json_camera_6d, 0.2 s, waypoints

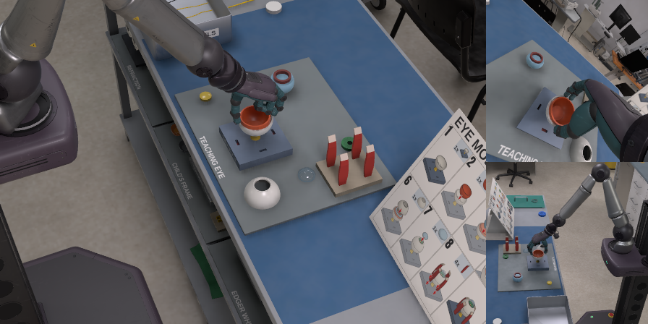R 26 -104 1688, 1 67 74, 92 -29 26, 66, tips 15 6 125, 24 86 125, 7 87 125, -10 43 56, -22 42 51. Base. Camera 1295, -1 -66 -75
{"arm": {"position": [0.026, -0.104, 1.688], "rotation": [-0.390, -0.682, 0.619, 0.921, -0.293, 0.257], "gripper": 0.066, "thumb": [0.015, 0.006, 0.125], "index": [0.024, 0.086, 0.125], "middle": [0.007, 0.087, 0.125], "ring": [-0.010, 0.043, 0.056], "little": [-0.022, 0.042, 0.051]}, "base": [0.000, 0.000, 0.000]}

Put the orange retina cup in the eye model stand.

{"arm": {"position": [0.027, -0.104, 1.688], "rotation": [-0.390, -0.682, 0.619, 0.921, -0.294, 0.256], "gripper": 0.076, "thumb": [0.015, 0.001, 0.124], "index": [0.024, 0.092, 0.125], "middle": [0.007, 0.092, 0.125], "ring": [-0.010, 0.040, 0.060], "little": [-0.022, 0.040, 0.055]}, "base": [0.000, 0.000, 0.000]}
